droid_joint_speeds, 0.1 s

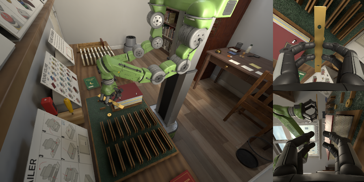R joints 14 -11 59 30 135 -131 125, 480 -47 140, 0 100 0, 0 0 -100, 21, tips 18 -18 146, 18 18 146, -18 19 147, -18 -18 147. L joints -1 9 53 56 105 165 -38, 562 188 142, 1 0 -100, 81 59 1, 16, tips 18 16 130, 18 -16 130, -18 -16 130, -18 16 131. Torso joints 724. Base. Camera 655 717 695, -33 -67 -66, -91 40 5

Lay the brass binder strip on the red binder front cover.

[0.00, 0.01, 0.00, 0.00, 0.00, 0.00, 0.00, 0.84, 0.000, 0.000, 0.000, 0.000, 0.000, 0.000, 0.000, 0.000, 0.000, 0.000, 0.000, 0.000, -0.07, -0.88, 0.93, -0.06, 0.00, 0.00, 1.05, 0.99, 0.000, 0.000, 0.000, 0.000, 0.000, 0.000, 0.000, 0.000, 0.000, 0.000, 0.000, 0.000, 0.000, 0.000, 0.000, 0.00]
